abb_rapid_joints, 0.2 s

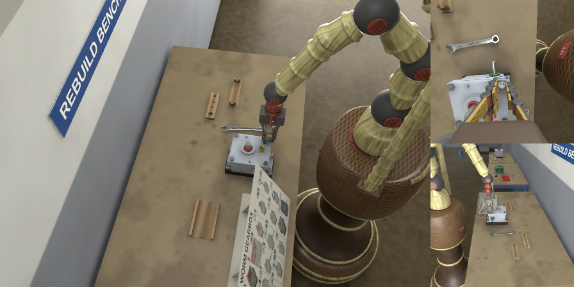R joints -24 -3 40 115 0 26 93, 383 161 151, 0 0 -100, -93 -37 0, 16. Torso joints 326. Base. Camera 61 962 1465, 32 -43 -85, -84 -54 -4
MoveAbsJ [-24.4,-2.5,40.5,115.4,0.1,26.4,92.8], vmax, fine, tool0;
g_MoveTo 15.8;
Set_torso [325.5];
Set_base [0.0,0.0,0.0];

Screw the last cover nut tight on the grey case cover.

MoveAbsJ [-24.3,-2.4,40.4,115.2,0.0,26.6,120.8], vmax, fine, tool0;
g_MoveTo 0.2;
Set_base [0.0,0.1,0.0];
